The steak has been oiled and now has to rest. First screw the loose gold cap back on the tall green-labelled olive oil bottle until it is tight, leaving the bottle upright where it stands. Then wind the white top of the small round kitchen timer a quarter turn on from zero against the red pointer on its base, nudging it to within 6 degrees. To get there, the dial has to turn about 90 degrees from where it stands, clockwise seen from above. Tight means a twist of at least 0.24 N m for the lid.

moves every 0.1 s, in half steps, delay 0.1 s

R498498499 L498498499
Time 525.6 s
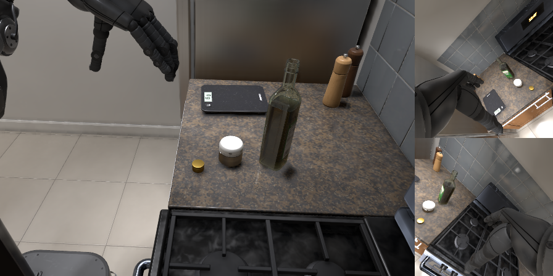C538 R477546345500600500600500496081t513490603i518589604m503590605r489590602l476588586e399512294 L464517435500600500400500504080t513510603i518411604m503410605r489410602l476412586e385506476

L497498501
L498500510498496499500
L497500525493492497500
L498502543489486495500
L498506563483480494500
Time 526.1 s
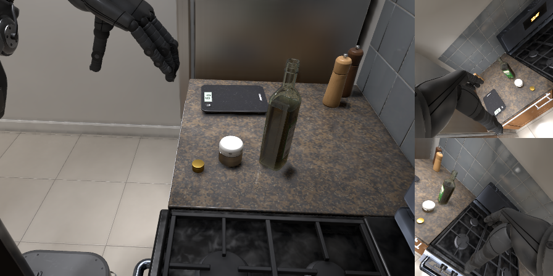C538 R478546345500600500600500496081t513490603i518589604m503590605r489590602l476588586e399512294 L464517437501600497400501500080t513510603i518411604m503410605r489410602l476412586e384507478

L500512583477474492500
L500520598469468491500
L501532610463464490500
R497500501 L500544616458462490500
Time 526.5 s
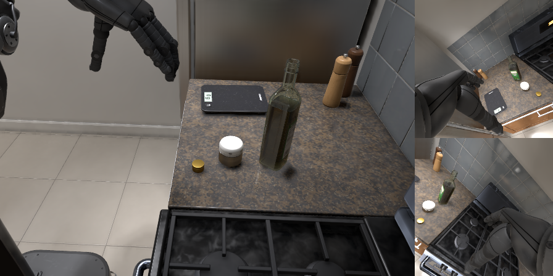C538 R477545345500600500600500496081t513490603i518589604m503590605r489590602l476588586e399512294 L464520451508598483401505484080t513510603i518411604m503410605r489410602l476412586e379514488

L502560617451460491500
L505578610447460491500
L510594594440462493500
L517610569434468495500
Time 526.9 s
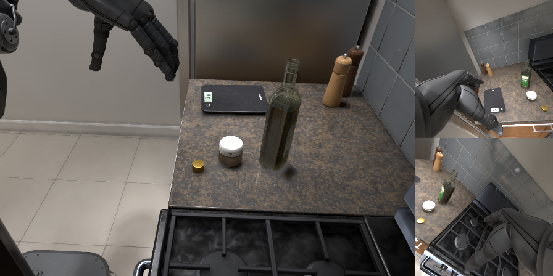C538 R477546345500600500600500496081t513490603i518589604m503590605r489590602l476588586e400512294 L466531469519589458408502462080t513510603i518411604m503410605r489410602l476412586e374531503

L526620536430474495500
L534626493427480498500
L542630451423486500500
Re500500500 L551634416426492508500e570680514
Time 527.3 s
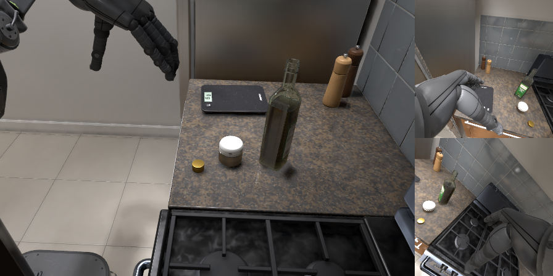C538 R477546345500600500600500496081t513490603i518589604m503590605r489590602l476588586e400513294 L471550471528565430413486452080t513510603i518411604m503410605r489410602l476412586e378559513

L556640396438494520500e584654494
L556638380454496530500e593620478
L552634365470498537500e603586467
L544626349485500537500e612564456
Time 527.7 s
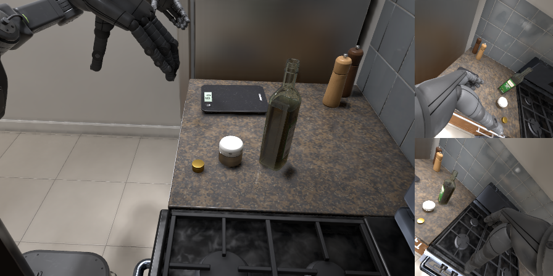C538 R478546345500600500600500496081t513490603i518589604m503590605r489590602l476588586e399513294 L480572454523545414418461457080t513510603i518411604m503410605r489410602l476412586e391581511

L534614333497504536500e618544448
L521604321507506529500e622522439
L508592317515508524500e623500432
L495584322525508518500e621476425
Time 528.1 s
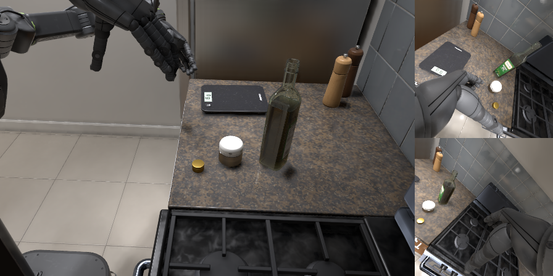C538 R478546345500600500600500496081t513490603i518589604m503590605r489590602l476588586e399512294 L485589427512548413426447460080t513510603i518411604m503410605r489410602l476412586e410586502

L484576335533508510500e614460422
L478572354540506503500e603446422
L475566379544506496500e592432418
Re502502501 L476562403546502490500e580418420
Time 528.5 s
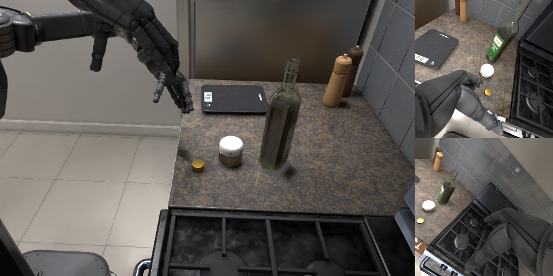C538 R478546345500600500600500496081t513490603i518589604m503590605r489590602l476588586e399512294 L483602402507564423426452453080t513510603i518411604m503410605r489410602l476412586e427579490

L480558432547500484500e567412420
L487552457549498478500e554408424
L496542480546496475500e540408430
L503534499545496472500e530408434
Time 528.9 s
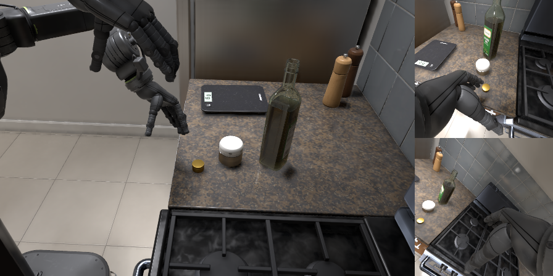C538 R478546345500600500600500496081t513490603i518589604m503590605r489590602l476588586e399512294 L481611393514580442422473443080t513510603i518411604m503410605r489410602l476412586e437565478

L509524515542496471500e519412438
L513516525537494471500e511416441
L516506532533494471500e505426450
L517500534529494474500e501436454
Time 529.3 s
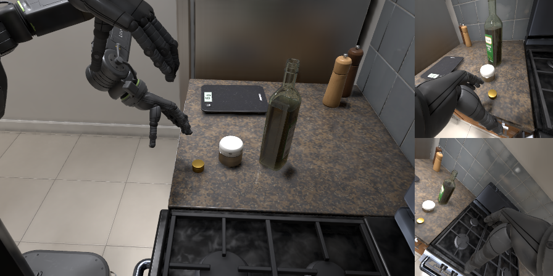C538 R477546345500600500600500496081t513490603i518589604m503590605r489590602l476588586e399512294 L483615396529587460422498438080t513510603i518411604m503410605r489410602l476412586e439552469

L517496534525496478500e498446462
L515494531520496480500e496456470
L511492525516496485500e497468477
L506492516e498480484
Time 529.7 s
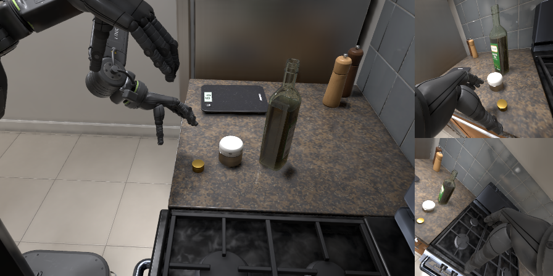C538 R477546345500600500600500496081t513490603i518589604m503590605r489590602l476588586e399512294 L486614402540587471424514437080t513510603i518411604m503410605r489410602l476412586e439544464

Le500490491
hold
L499498502501500498500
hold
hold
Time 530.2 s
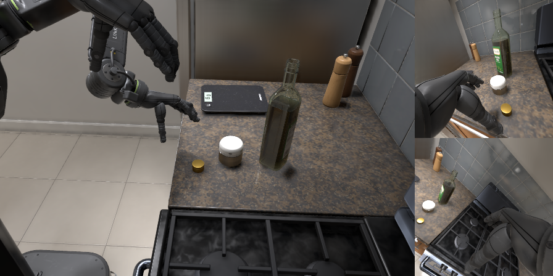C538 R477546345500600500600500496081t513490603i518589604m503590605r489590602l476588586e399512294 L487614403542587474424517437080t513510603i518411604m503410605r489410602l476412586e439543463

L497500501
L498502499t500498501i500502501m500502500r500502500l500501501
L507520494t500493501i500507501m500508500r500508500l500505503
L517540488t500489501i500512501m500512500r500512500l500509504
L525560483t500488500i500512500m500512500r500512500l501509504e526540468
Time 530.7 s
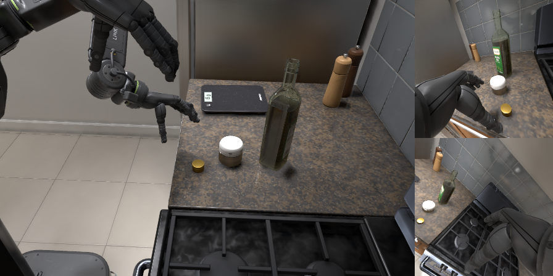C538 R477546345500600500600500496081t513490603i518589604m503590605r489590602l476588586e399512294 L488615402542587474424517437077t513506604i518416606m503415605r490415602l476415587e440545462

L531570481t500488500i500511500m500512500r500512500l501508503e528546462
L531572479t500495500i500499500m500503500r500506500l500506502e527550460
L531570479t500487500i500507500m500504500r500507500l500507501e525554463
L526564481t500497500i500501500r500501500l500503501e521550468
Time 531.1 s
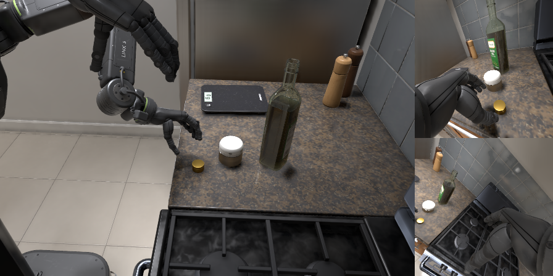C538 R478546345500600500600500496081t513490603i518589604m503590605r489590602l476588586e399512294 L493626399542587474424517437055t513494604i518425606m503427605r490428602l477425591e444552456

L523556484500500500500t500497500i500503500m500505500r500503500l500503500e517546472
L519546487t500494500i500503500m500502500e513536477
L515536491t501477496i500512499m500506499e509528480
L508524493t500501500i500502500m500501500
